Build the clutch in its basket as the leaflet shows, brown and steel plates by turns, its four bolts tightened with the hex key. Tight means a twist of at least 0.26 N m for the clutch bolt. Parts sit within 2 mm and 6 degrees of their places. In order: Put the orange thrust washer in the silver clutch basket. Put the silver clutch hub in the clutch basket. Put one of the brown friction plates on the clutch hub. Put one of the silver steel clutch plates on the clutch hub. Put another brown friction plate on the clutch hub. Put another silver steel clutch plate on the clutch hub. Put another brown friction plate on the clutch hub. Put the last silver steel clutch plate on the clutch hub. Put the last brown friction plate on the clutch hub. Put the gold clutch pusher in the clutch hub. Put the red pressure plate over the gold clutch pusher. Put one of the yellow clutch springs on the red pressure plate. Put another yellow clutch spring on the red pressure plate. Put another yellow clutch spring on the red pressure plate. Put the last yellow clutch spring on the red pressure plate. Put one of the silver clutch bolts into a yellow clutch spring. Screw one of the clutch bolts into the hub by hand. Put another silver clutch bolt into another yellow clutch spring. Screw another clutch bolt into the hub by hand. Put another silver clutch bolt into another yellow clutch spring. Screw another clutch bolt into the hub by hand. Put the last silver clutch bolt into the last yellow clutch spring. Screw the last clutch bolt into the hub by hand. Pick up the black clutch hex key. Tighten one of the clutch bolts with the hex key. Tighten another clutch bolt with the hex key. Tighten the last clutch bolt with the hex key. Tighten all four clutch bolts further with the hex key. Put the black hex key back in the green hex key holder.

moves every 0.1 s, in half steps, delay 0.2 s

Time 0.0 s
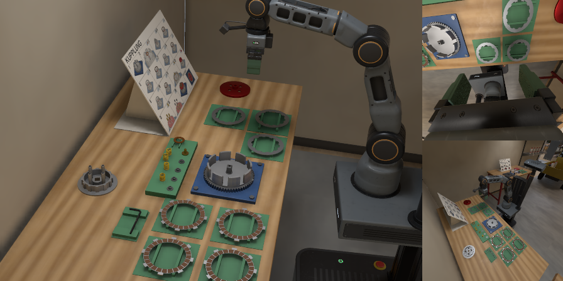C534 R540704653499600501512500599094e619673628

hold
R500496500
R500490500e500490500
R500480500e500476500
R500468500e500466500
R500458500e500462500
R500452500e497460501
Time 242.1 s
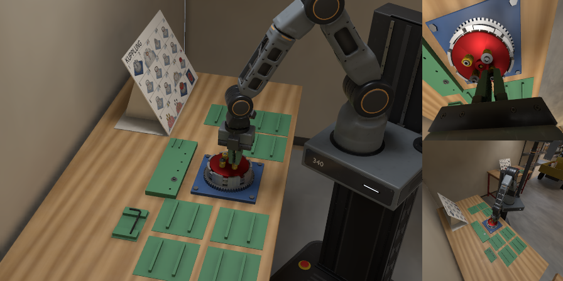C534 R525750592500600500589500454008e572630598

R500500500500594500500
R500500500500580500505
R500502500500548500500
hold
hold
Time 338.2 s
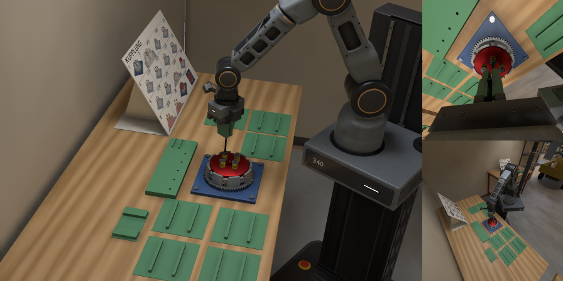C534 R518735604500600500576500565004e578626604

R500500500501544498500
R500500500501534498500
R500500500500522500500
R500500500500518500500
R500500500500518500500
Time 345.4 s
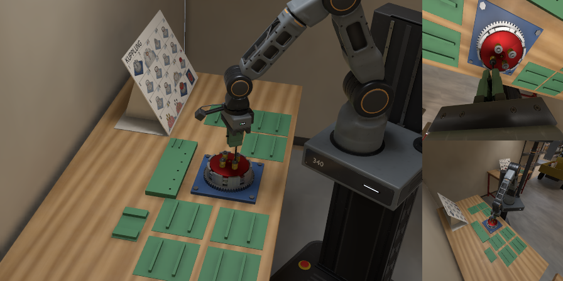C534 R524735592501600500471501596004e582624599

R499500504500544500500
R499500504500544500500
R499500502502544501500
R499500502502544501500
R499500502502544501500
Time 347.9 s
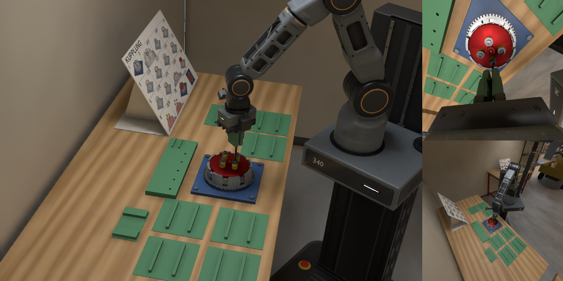C534 R525735593500600500584500554004e583624600

R499500502500520500500
R499500502502518501500
R499500502502518501500
R501500503501518503500
R501500503501518503500
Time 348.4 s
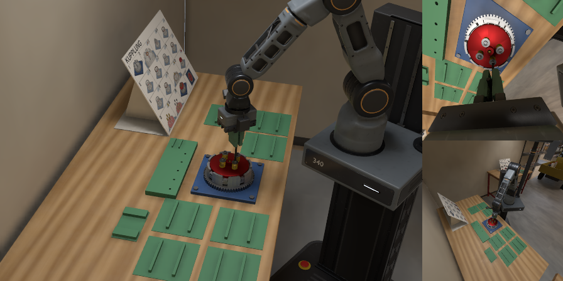C534 R525735593500600500591500542004e583624600

R499500502502518501500
R499500502502520501500
R499500502502530501500
R501500503502542501500
R500500500500498500500
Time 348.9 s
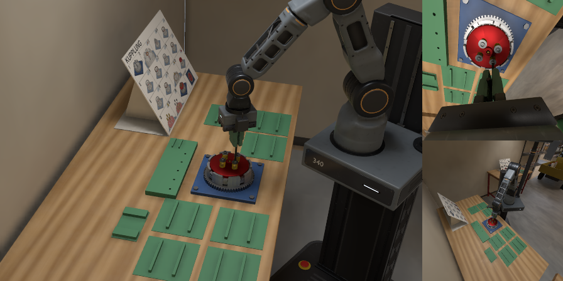C534 R525735593500600500596500528004e583624600

hold
hold
R500500500
R500500500500498500500
hold
R500500500500492500500
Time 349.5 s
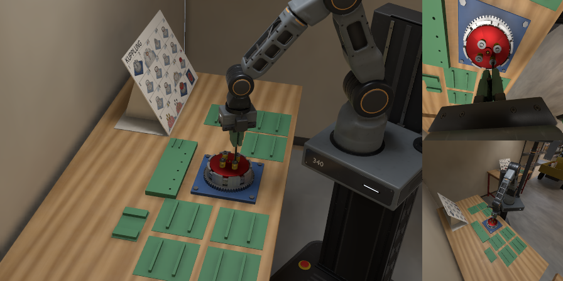C534 R525735593500600500597500525004e583624600

R500500500500486500500
hold
R500498500
R500490500500498500500
R497480501500494500500
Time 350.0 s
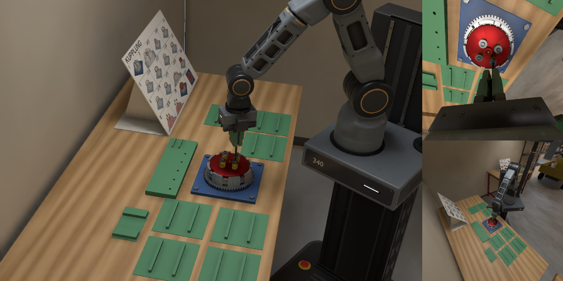C534 R525735593500600500595500532004e583624600

R494482500500472500500
R487490500500446500500
R483498500500422500500
R481500499500404500500
R478500501498396499500
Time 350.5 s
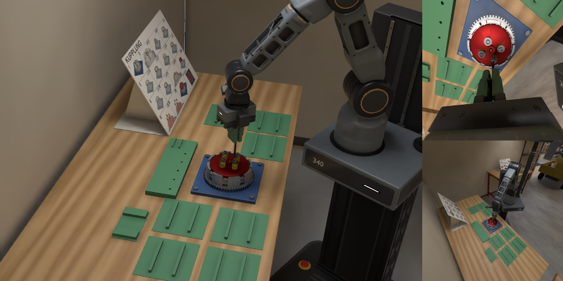C534 R523732593500600500582500558004e584624600

R477498500498394499500
R478498501499396502500
R480500501499402502500
R483500500500422500500
R487498500500446500500
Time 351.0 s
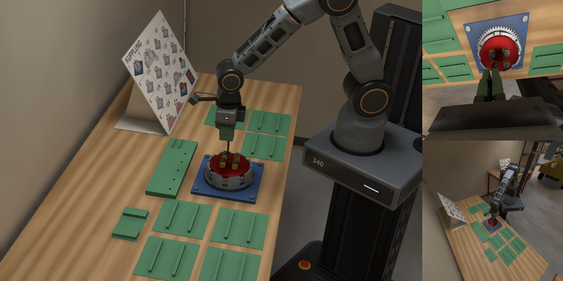C534 R517732593500600500498500600004e580625600

R494498500500470500500
hold
R500500500
R500500500500500500500
hold
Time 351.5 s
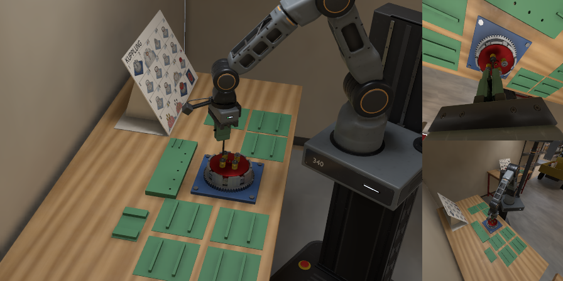C534 R515732593500600500464500593004e579626600

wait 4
R500502500
R500508500
R501510498500498500500
R500510500
R500510500
R500512500
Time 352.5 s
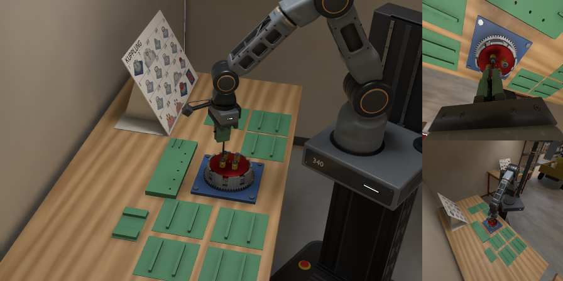C534 R515733593500600500463500593004e577627599

R500512500
R500510500
R500506500
R500500500
hold
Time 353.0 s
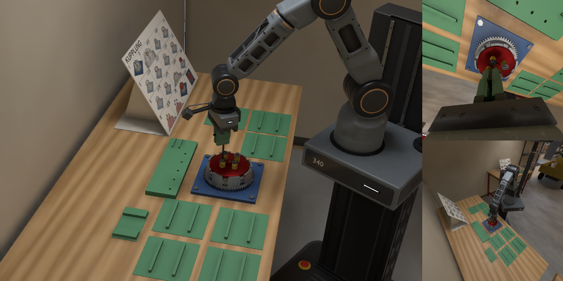C534 R515735593500600500463500593004e576627599

hold
hold
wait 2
R500500500500512500500
R500500500500524500500
R499500502500530500500
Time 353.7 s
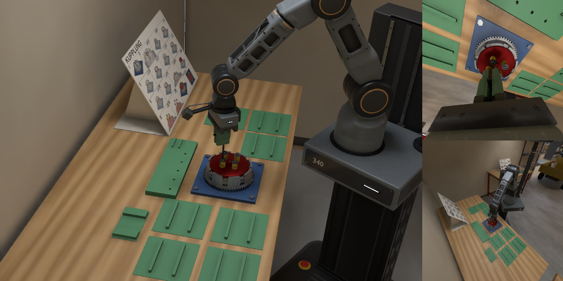C534 R515735593500600500463500593004e576627599

R500500500500528500500
R500500500500518500500
hold
hold
R500500500500518500500
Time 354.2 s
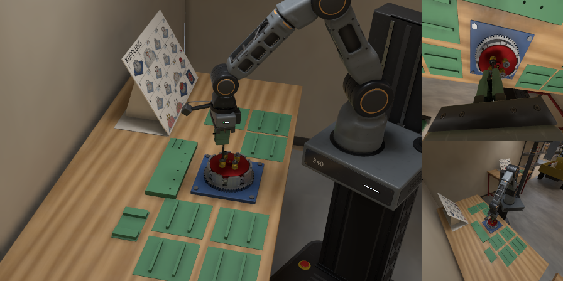C534 R515735594500600500484500599004e576627599

R499500502500538500500
R499500502500544500500
R499500502500544500500
R501500503500546500500
R501500503500546500500
